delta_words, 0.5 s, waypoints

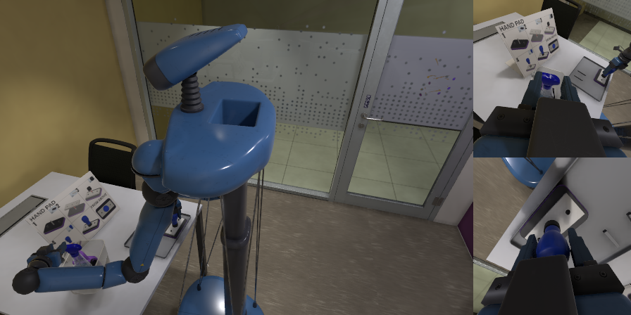R -354 1200 1138, 0 100 0, -82 0 -58, 56. L -692 905 708, -20 41 89, 98 0 22, 36. Base. Camera 1281, 0 56 83, 100 0 0

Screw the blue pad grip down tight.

R right 0 ccw 30 L right 0 B500500500
